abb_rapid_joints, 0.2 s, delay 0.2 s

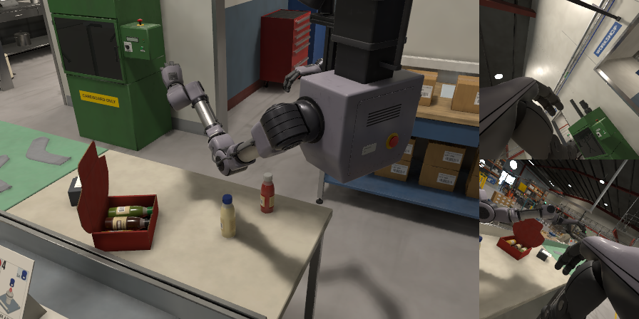R joints 38 32 107 92 -93 -26, 533 -226 401, 8 44 -89, 34 83 44, 60, tips 15 9 124, 24 84 125, 5 84 125, -14 84 122, -36 85 110. L joints 45 0 82 34 -31 -27, 796 196 464, 86 -26 -44, -42 13 -90, 58, tips 15 -10 124, 24 -84 125, 5 -84 125, -14 -83 122, -36 -84 109. Torso joints 619. Base. Camera -694 810 966, 74 -46 -49, -53 -85 -1
T_ROB_R: MoveAbsJ [37.6,32.4,107.4,91.8,-93.0,-26.2], vmax, fine, tool0;
T_ROB_R: g_MoveTo 60.0;
T_ROB_R: Set_thumb [15.1,9.2,124.4];
T_ROB_R: Set_index [23.9,84.0,125.3];
T_ROB_R: Set_middle [5.0,84.4,125.3];
T_ROB_R: Set_ring [-14.1,84.2,121.9];
T_ROB_R: Set_little [-36.1,85.2,109.7];
T_ROB_L: MoveAbsJ [45.2,0.0,82.5,34.2,-30.8,-27.2], vmax, fine, tool0;
T_ROB_L: g_MoveTo 58.4;
T_ROB_L: Set_thumb [15.0,-10.2,124.2];
T_ROB_L: Set_index [23.8,-83.5,125.3];
T_ROB_L: Set_middle [5.0,-83.7,125.2];
T_ROB_L: Set_ring [-14.0,-83.4,121.6];
T_ROB_L: Set_little [-35.8,-83.8,109.4];
Set_torso [618.8];
Set_base [0.0,0.0,0.0];

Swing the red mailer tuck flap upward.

T_ROB_R: MoveAbsJ [37.7,32.3,107.4,91.8,-93.0,-26.2], vmax, fine, tool0;
T_ROB_R: g_MoveTo 59.8;
T_ROB_R: Set_thumb [15.1,9.3,124.4];
T_ROB_R: Set_index [23.8,83.5,125.2];
T_ROB_R: Set_middle [5.0,84.0,125.3];
T_ROB_R: Set_ring [-14.0,84.3,121.9];
T_ROB_R: Set_little [-36.4,85.1,109.7];
T_ROB_L: MoveAbsJ [45.3,0.1,82.4,34.3,-30.8,-27.2], vmax, fine, tool0;
T_ROB_L: g_MoveTo 59.0;
T_ROB_L: Set_thumb [14.8,-9.3,124.4];
T_ROB_L: Set_index [23.7,-83.7,125.3];
T_ROB_L: Set_middle [5.0,-84.2,124.7];
T_ROB_L: Set_ring [-14.6,-83.9,121.6];
T_ROB_L: Set_little [-35.5,-83.8,109.4];
Set_base [32.7,-24.1,8.9];
